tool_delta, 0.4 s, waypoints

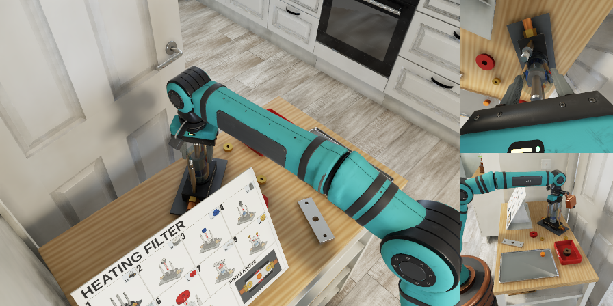R -88 752 653, 0 100 0, -98 0 20, 57. Camera 893, 0 75 66, 100 0 0

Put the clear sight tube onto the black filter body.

R500500508500500500487
